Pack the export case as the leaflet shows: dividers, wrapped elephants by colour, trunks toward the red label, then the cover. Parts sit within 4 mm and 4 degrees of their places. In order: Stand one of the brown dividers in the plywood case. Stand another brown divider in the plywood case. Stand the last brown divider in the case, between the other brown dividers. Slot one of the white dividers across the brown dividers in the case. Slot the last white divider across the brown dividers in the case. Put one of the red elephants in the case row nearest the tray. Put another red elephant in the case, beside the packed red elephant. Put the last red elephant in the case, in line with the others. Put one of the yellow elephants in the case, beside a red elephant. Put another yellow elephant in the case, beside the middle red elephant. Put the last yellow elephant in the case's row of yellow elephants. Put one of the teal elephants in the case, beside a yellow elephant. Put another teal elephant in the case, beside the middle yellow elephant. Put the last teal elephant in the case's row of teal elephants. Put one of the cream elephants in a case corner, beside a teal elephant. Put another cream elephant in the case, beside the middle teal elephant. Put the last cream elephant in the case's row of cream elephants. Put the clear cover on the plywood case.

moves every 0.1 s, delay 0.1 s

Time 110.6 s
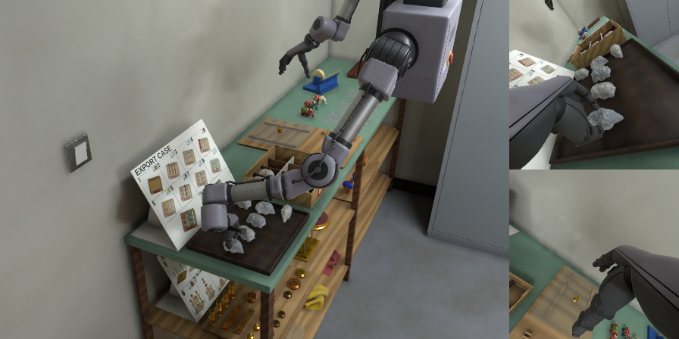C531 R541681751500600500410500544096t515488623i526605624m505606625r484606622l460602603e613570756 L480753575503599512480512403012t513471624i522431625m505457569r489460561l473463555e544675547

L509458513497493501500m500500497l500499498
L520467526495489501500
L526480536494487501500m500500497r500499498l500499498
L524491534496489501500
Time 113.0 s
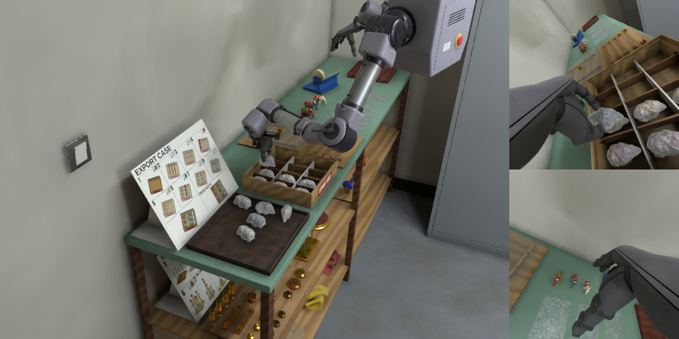C531 R607680826500600500428500569096t515488623i526605624m505606625r484606622l460602603e678570808 L512738687499600503470502405013t515471624i522431625m505455562r488457555l472460550e564678613

B504473481
B502487490
hold
hold
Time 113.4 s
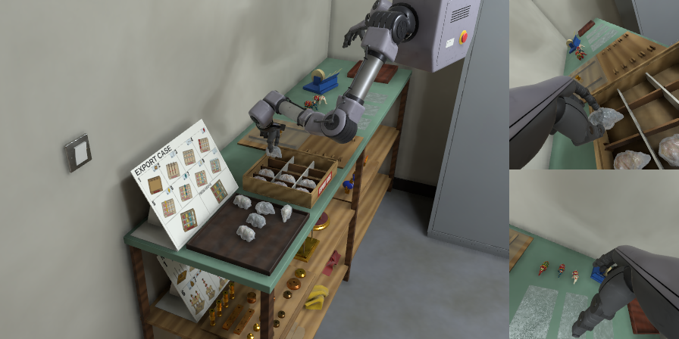C531 R617681833500600500431500572096t515488623i526605624m505606625r484606622l460602603e687570813 L516738698499600503467502406013t515471624i522431625m505455562r488457555l472460550e566678623

hold
hold
hold
hold
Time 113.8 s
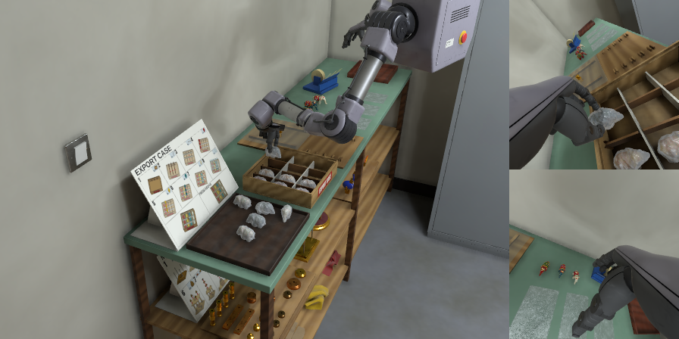C531 R616681833500600500430500572096t515488623i526605624m505606625r484606622l460602603e686570813 L516738698499600503467502406013t515471624i522431625m505455562r488457555l472460550e566678622

L501507502
L502514504
L504520506
L503522505
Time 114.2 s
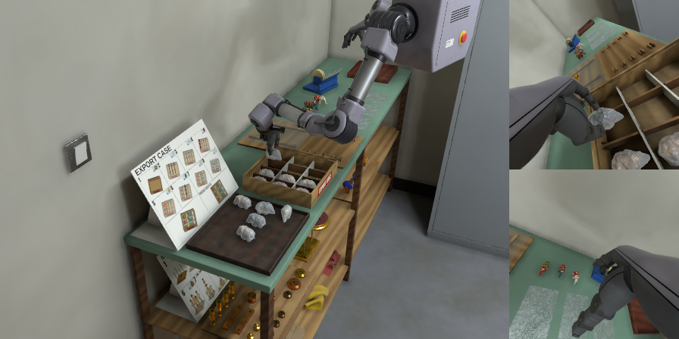C531 R616681833500600500431500572096t515488623i526605624m505606625r484606622l460602603e686570813 L517743699499600503467503406013t515471624i522431625m505455562r488457555l472460550e568681626

L502524503
L500524501
L500520500
L500516500t503484495i499516495
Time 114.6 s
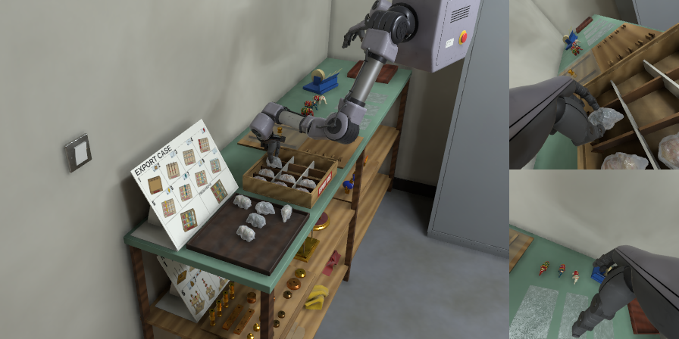C531 R616681833500600500431500572096t515488623i526605624m505606625r484606622l460602603e686570813 L517753700499600503467503406013t515471624i522431625m505455562r488457555l472460550e570684632

L500510500t501495499i500506499
Lt500501500i500499500
hold
Li500499500
